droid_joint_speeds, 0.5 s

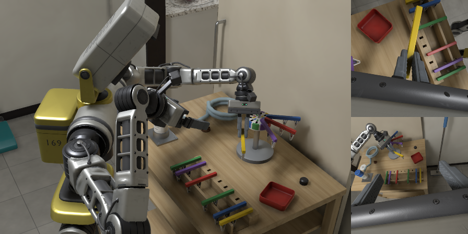R joints 89 59 -22 132 -74 90 37, 320 -152 546, 58 60 -55, 70 -72 -5, 110. L joints 54 49 -42 83 -87 92 -65, 496 247 209, 1 -53 -85, -100 -1 0, 11. Torso joints 480. Base. Camera 368 -1201 1236, -6 83 -55, 100 8 1

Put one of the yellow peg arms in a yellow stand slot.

[0.00, 0.00, 0.00, 0.00, 0.00, 0.00, 0.00, 0.00, 0.07, 0.23, 0.11, 0.06, -0.25, -0.30, 1.06, 1.00, 0.000, 0.000, 0.000, 0.000]
